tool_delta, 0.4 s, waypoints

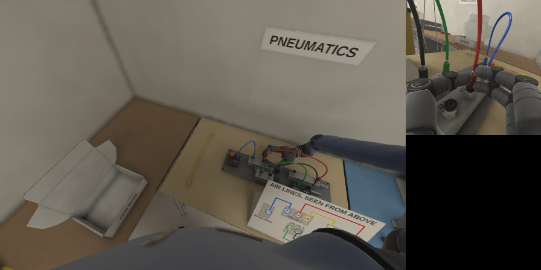R 362 833 450, -98 10 -17, -18 -15 97, 4, tips 0 -15 159, 15 12 159, -15 11 161. Base. Camera 923, 0 80 60, 100 1 0

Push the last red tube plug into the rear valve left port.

R499500499500500500501t500498498i500505500m500505498 B500500500
